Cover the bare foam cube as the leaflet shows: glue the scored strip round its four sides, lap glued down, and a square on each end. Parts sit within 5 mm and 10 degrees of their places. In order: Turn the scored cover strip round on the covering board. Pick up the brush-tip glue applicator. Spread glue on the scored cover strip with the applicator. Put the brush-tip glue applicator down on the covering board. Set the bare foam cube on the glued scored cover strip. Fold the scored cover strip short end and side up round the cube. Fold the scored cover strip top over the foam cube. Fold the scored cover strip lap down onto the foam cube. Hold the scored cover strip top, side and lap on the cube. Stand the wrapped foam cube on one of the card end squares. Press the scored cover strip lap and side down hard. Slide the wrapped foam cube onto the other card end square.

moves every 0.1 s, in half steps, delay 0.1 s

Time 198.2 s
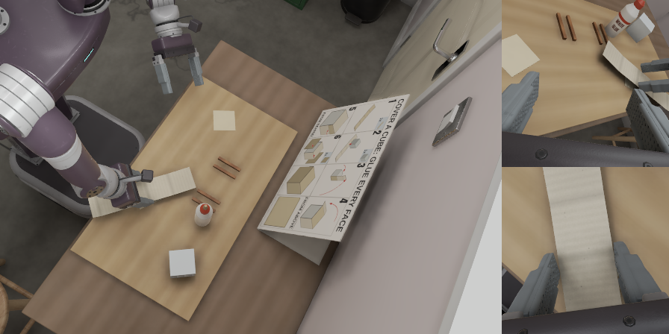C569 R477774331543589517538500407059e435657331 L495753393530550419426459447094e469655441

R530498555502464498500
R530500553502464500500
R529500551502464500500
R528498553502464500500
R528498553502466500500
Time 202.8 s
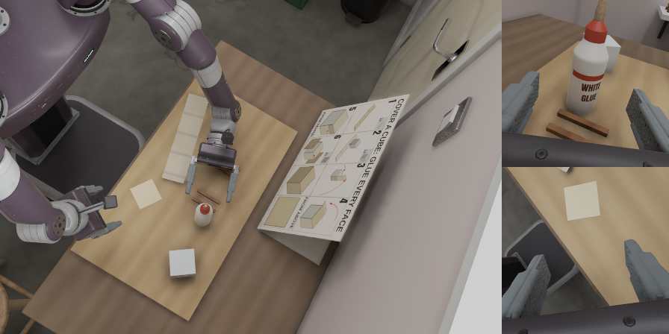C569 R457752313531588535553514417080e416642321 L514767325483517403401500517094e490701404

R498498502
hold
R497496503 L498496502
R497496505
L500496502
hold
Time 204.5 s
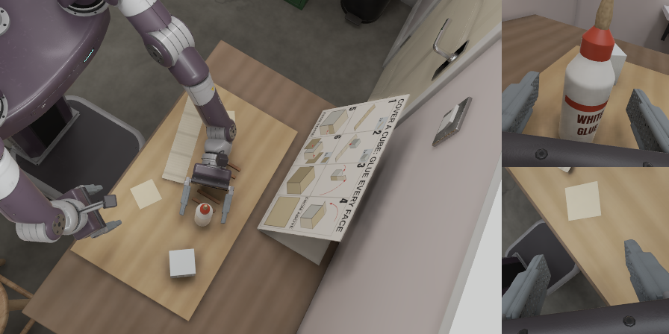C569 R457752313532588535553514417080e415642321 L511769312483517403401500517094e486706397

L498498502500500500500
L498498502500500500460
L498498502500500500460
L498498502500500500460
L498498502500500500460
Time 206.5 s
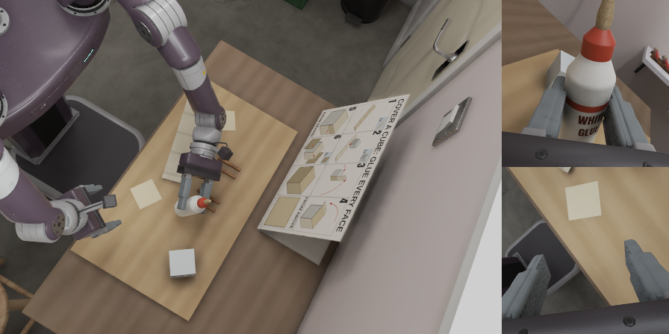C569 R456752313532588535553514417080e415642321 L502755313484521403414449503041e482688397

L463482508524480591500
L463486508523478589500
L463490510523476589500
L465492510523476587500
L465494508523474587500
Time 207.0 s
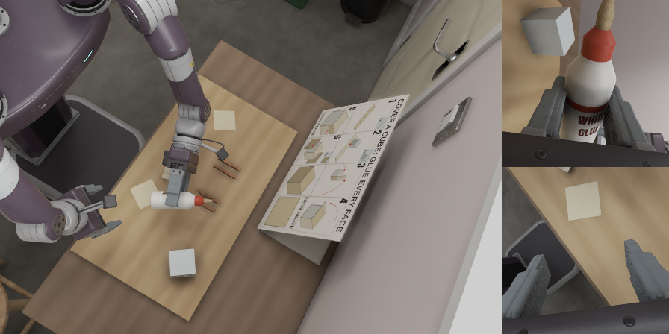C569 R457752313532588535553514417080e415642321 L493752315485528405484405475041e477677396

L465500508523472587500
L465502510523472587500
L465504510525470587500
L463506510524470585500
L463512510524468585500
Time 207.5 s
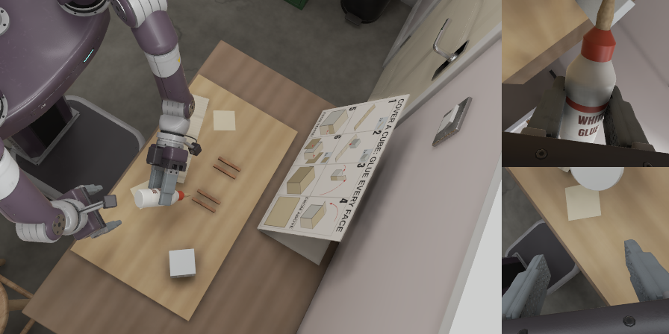C569 R457752313532588535553514417080e415642321 L483753317485536408565433464041e473670394

L463518510524466583500
L465526510522468573500
L469532509519474559500
L479536507512484536500
L487538505503494516500
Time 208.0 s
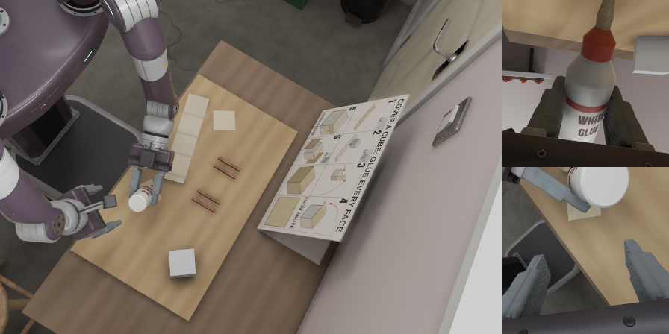C569 R457752313532588535553514417080e415642321 L474760319485544411598496481041e469669391

L493528504
L499514504500500500500
L499508504
L498508502
hold
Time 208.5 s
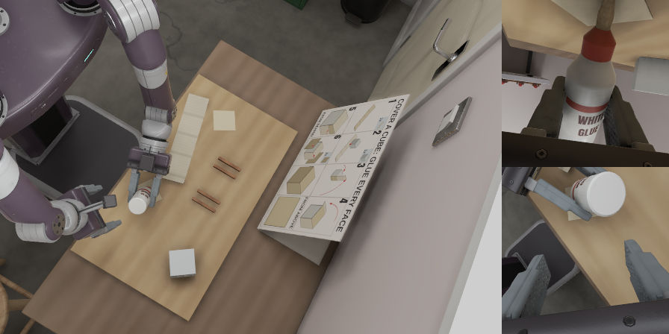C569 R456752313532588535553514417080e415642321 L473765319484544412598499482041e470674389

hold
hold
hold
L482504504
L467504499
L464502485
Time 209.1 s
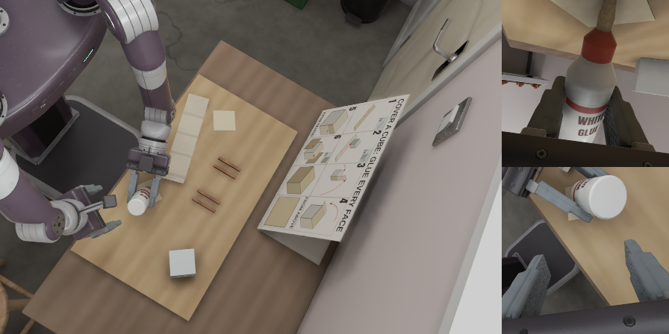C569 R457752313532588535553514417080e416642321 L472766319484544412598499482041e469674388

L470500474498500502500
L485500466
L503500467
L521500473
L534500485
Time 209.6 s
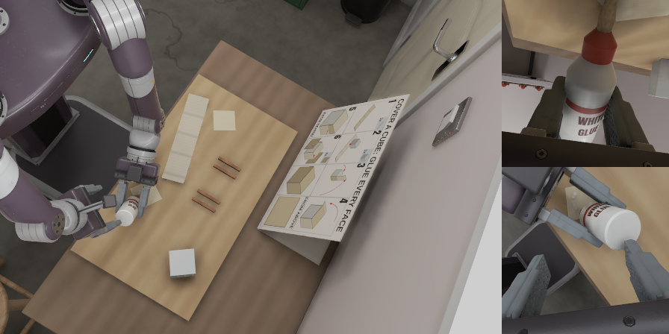C569 R456752313532588535553514417080e416642321 L467766312484544412598500482041e465675384

R500498502 L539498500
L536498517
L525500531
L510500539
L492500539
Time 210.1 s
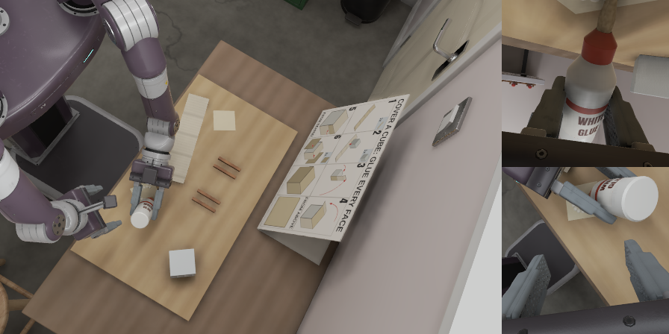C569 R457752313532588535553514417080e415642321 L476766312484544411598500482041e470676386

L483498536
L499486535496500501500
L527470539494500501500
L557468557494502499500
L579474573494502499500
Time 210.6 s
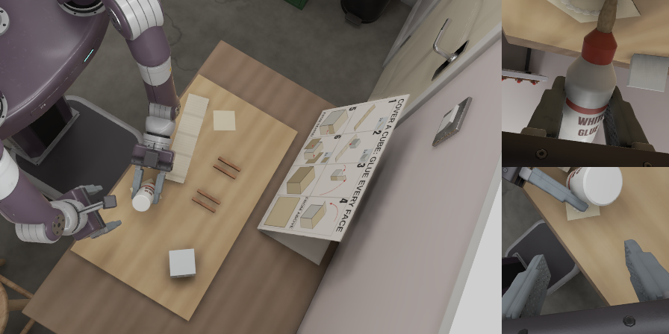C569 R457752313532588535553514417080e415642321 L477763322485542411599500483041e473673391

L589482581
L590488583
L588494583
L590496583
L590500583
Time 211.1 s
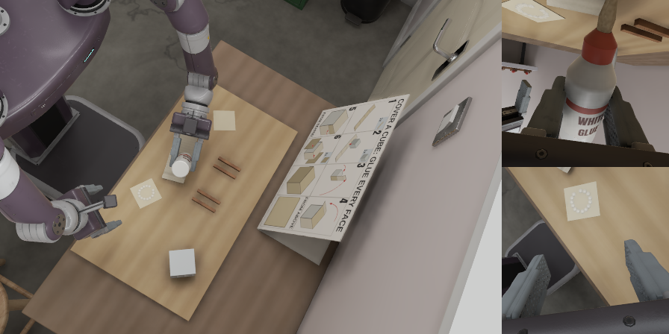C569 R457752313532588535553514417080e415642321 L499759343484540410598499482041e488672409

L590504583502500498500
L580508575504500499500
L567512565504498499500
L549516547506498499500
L531518530506498499500
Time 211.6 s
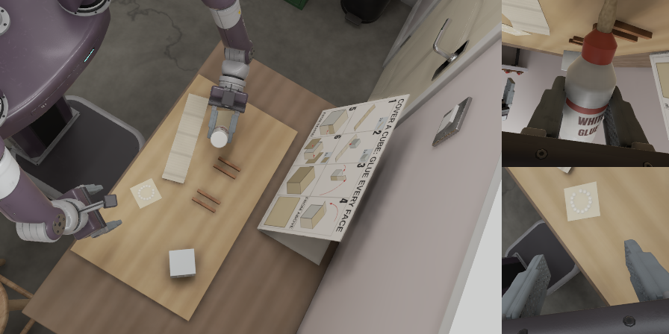C569 R457752313532588535553514417080e415642321 L521761364484541410598499482041e499676425

L516520515
L506518509502500500500
L506510517
L507502531
L494500538
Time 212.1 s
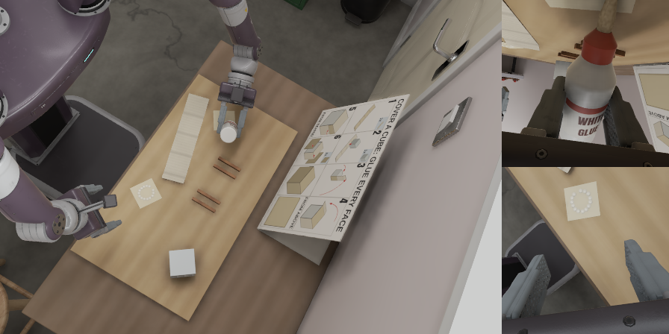C569 R457752313532588535553514417080e415642321 L526766369484544412598500482041e502680428

L481502535
L468502523
L459502509
L459502492
L466500477
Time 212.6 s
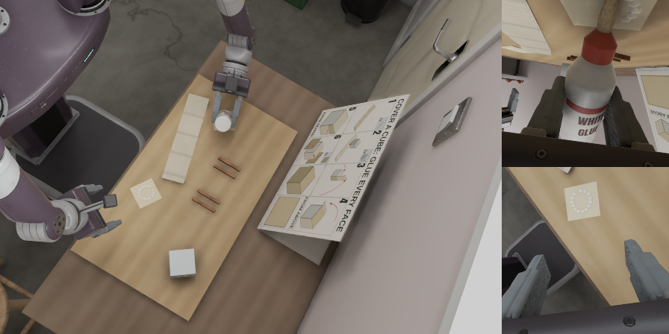C569 R457752313532588535553514417080e415642321 L521766376485544412598499482041e501678432

L480500465
L498500462
L515500466
L527500476
L534500495
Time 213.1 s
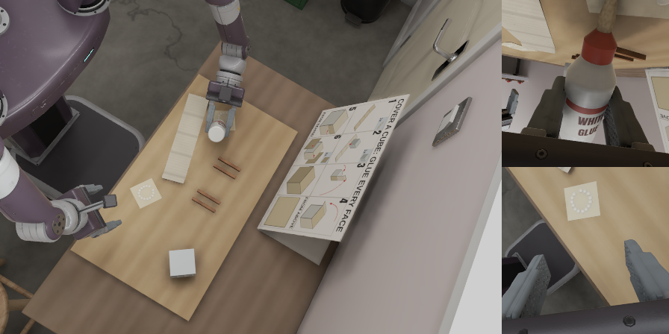C569 R457752313532588535553514417080e416642321 L519766368484545412598500482041e500678426

L535500509
L523500509
hold
hold
hold
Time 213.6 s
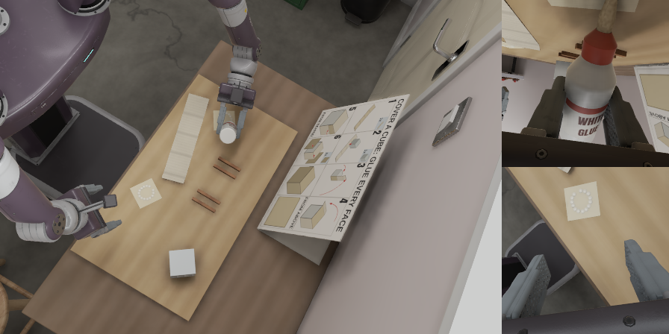C569 R457752313532588535553514417080e415642321 L525766368484544412598500482041e502680427

L493484506496492501500
L483466514492482502500
L462462531494476499500
L444472545496474501500
L444490545498472500500
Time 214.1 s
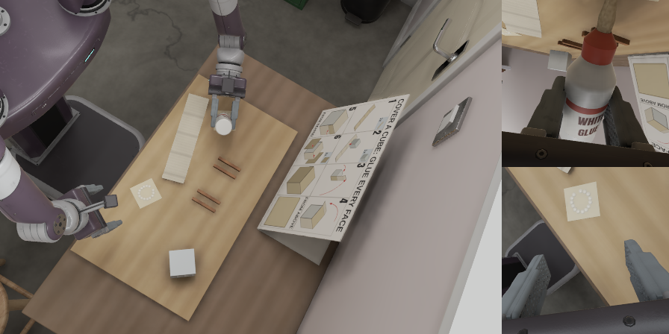C569 R457752313531588535553514417080e415642321 L520760372498541409600500497041e498673430

L453506539502474500500
L471516525504480501500
L485520514504486501500
L493520506504492501500
L497518503
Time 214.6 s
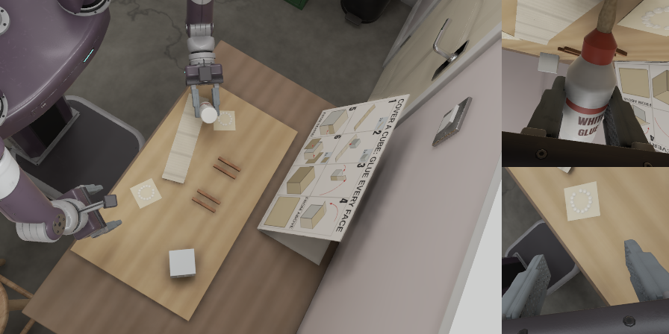C569 R457752313531588535553514417080e415642321 L511763380515543411599500516041e493670433

L498516500
L498512500
L488506492
L477504487
L465504491
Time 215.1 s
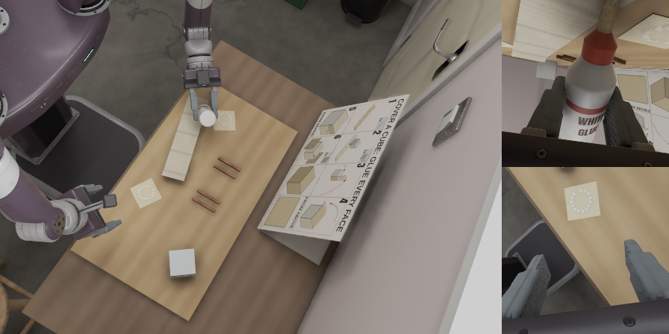C569 R457752313532588535553514417080e416642321 L510766379516545412599499517041e493672432

L462502504
L467502517
L479502527
L500502527
L515504521
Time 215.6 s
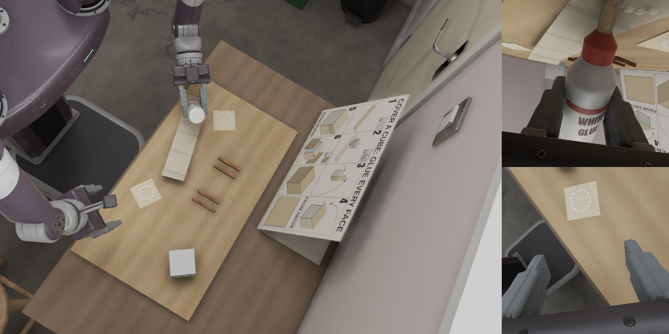C569 R457752313532588535553514417080e416642321 L504766382516544412599500517041e492672433

L529504510
L534502497
L529502483
L519500475
L506492478
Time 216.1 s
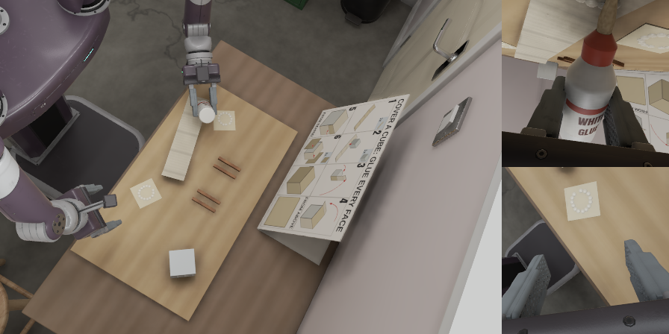C569 R457752313532588535553514417080e416642321 L511766381515545412598500517041e494672435

L496484480
L490480463
L483482442
L483496438
L485508448
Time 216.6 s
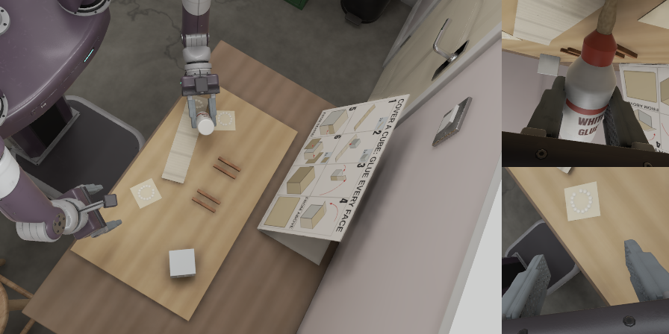C569 R457752313532588535553514417080e415642321 L509763370515544412599500517041e491670427

L489514470
L493514485
L487506488
L477502487
L468500493
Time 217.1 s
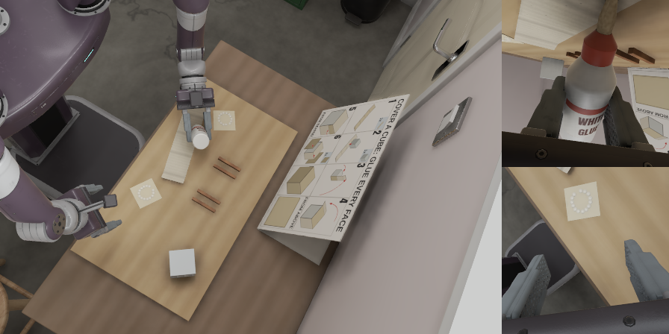C569 R457752313532588535553514417080e415642321 L506766363515544412599500517041e489672419

L464500506
L471500518
L481502527
L500502527498500500500
L517502523
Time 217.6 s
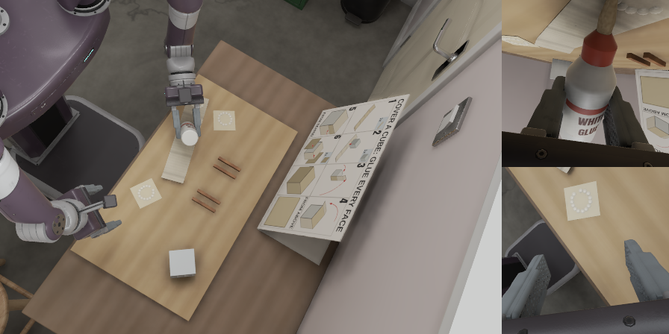C569 R457752313532588535553514417080e415642321 L500766366516544412599500517041e488672419

L529502510
L535502499
L528502486
L518500478
L508500482
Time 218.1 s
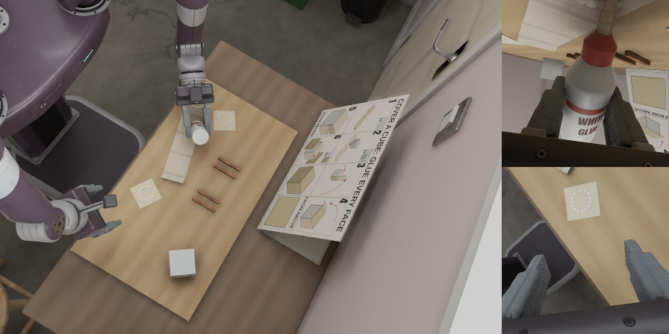C569 R457752313532588535553514417080e416642321 L507766366515545412598500517041e490672421

hold
hold
L503482485498488500500
L505470468498474500500
L505474448498466498500
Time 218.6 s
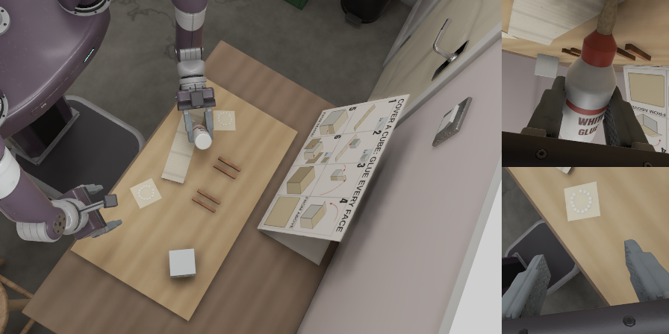C569 R457752313531588535553514417080e415642321 L508764362521544413597500524041e489671418

Re498500500 L505490436498462498500e454494422
L504506450500468500500
L501516475500476500500
L501518494500486500500
L498518498
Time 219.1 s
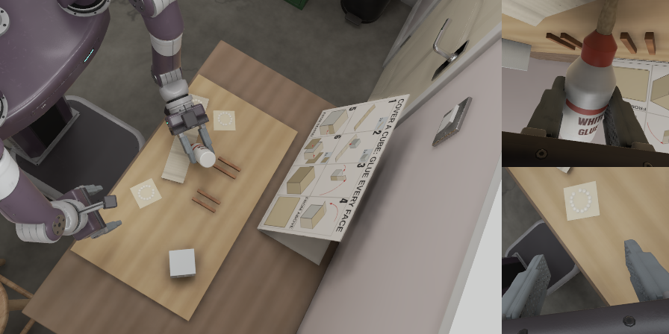C569 R457752313532588535553514417080e415642321 L510765350544543421587500549041e479671402

L488510492
L477504489
L468502495
L462502504
L469502519
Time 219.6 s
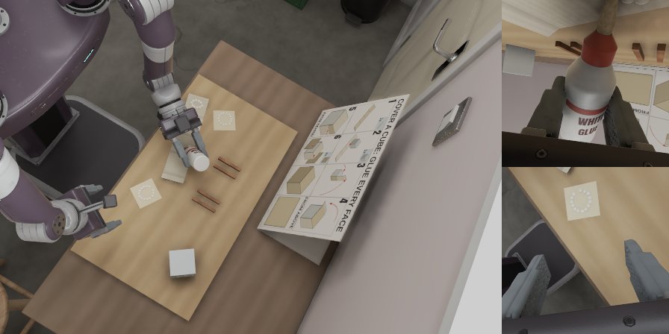C569 R457752313532588535553514417080e415642321 L505766349545544422587499550041e476672398

L482502529
L500504529
L518504525
L529504512
L535502499
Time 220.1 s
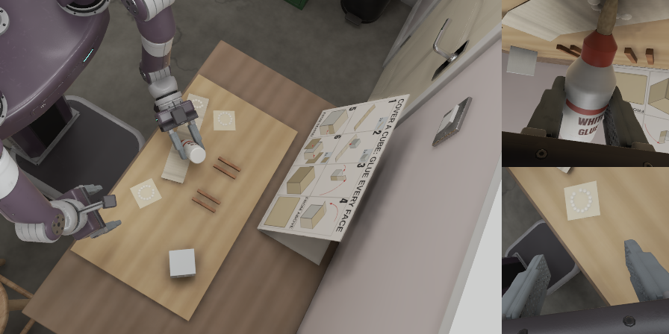C569 R456752313532588535553514417080e415642321 L504767354545544422587500550041e476672400

L530502485
L518500478
L506492480
L498484480
L490480465
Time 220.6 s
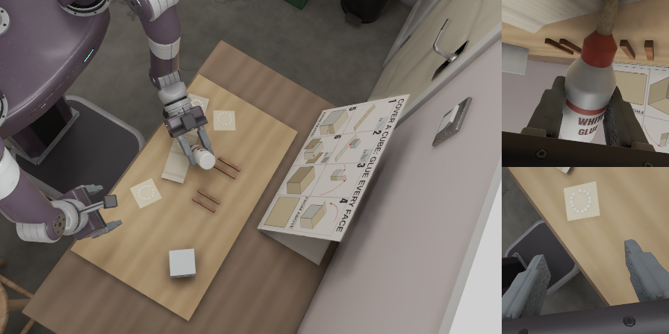C569 R457752313532588535553514417080e415642321 L510766349545544422587500550041e478672401

L484482446
L483496442
L485510450
L489514470
L493514487
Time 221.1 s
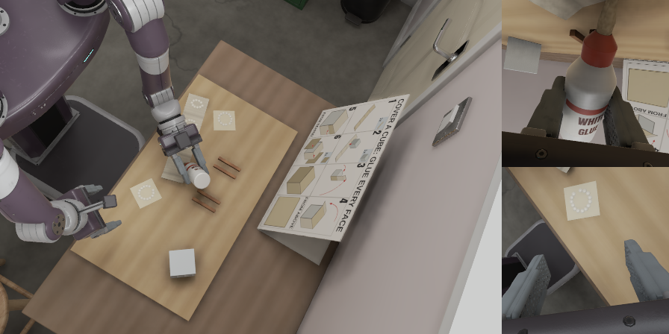C569 R457752313532588535553514417080e415642321 L507765336545544422587500550041e472672393

L488506490
L477502489
L468500495
L465500508
L472500520
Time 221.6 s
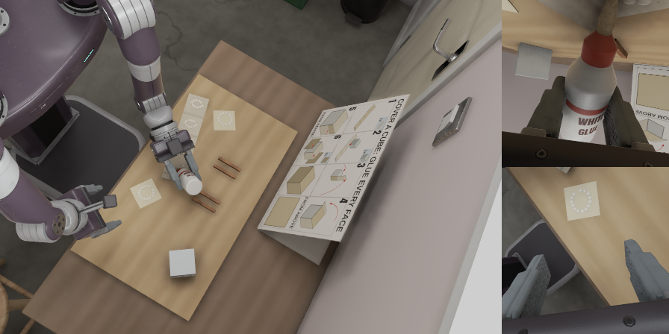C569 R457752313532588535553514417080e415642321 L501767333545544422587500550041e468673390

L484502528
L502502528
L518502525
L532502514
L535500499
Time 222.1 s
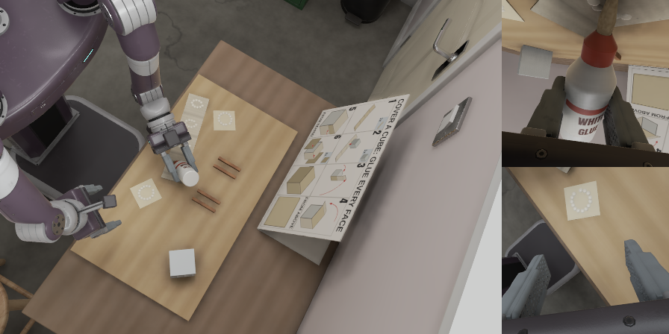C569 R456752313532588535553514417080e415642321 L501767339545544422587500550041e469673391

L528500486
L518500480
L509500486
hold
hold
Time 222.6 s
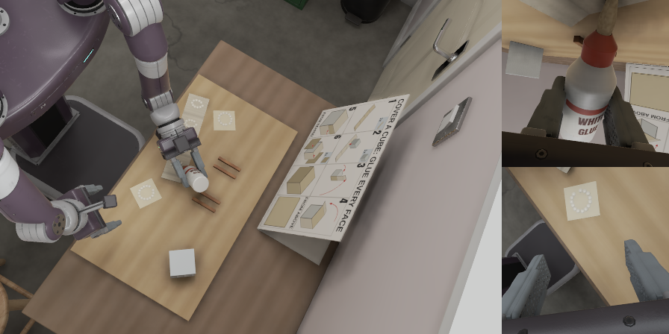C569 R457752313532588535553514417080e415642321 L506767335545545422587500550041e471673392

L501486496
L502474491498498498500
L503478487500488498500
L505490485499476496500
L508496478500464498500
